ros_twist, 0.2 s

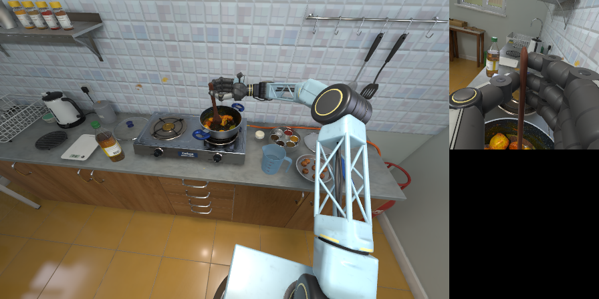R 817 514 374, -23 97 -3, 96 23 15, 1, tips 0 -15 175, 30 9 178, 0 9 177, -30 10 178. Base. Head 16 48. Camera 16 226 846, 65 18 -74, 27 -96 0

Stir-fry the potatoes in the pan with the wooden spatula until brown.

twist: {linear: {x: 0.070, y: -0.059, z: -0.002}, angular: {x: -0.01, y: -0.10, z: 0.06}}
gripper: {position: 0.000}
thumb: {thumb_x: 0.000, thumb_y: 0.000, thumb_z: 0.000}
index: {index_x: 0.000, index_y: 0.000, index_z: 0.000}
middle: {middle_x: 0.000, middle_y: 0.000, middle_z: 0.000}
ring: {ring_x: 0.000, ring_y: 0.000, ring_z: 0.000}
cmd_vel: {linear: {x: 0.000, y: 0.000}, angular: {z: 0.00}}
head: {pan: 0.00, tilt: 0.00}
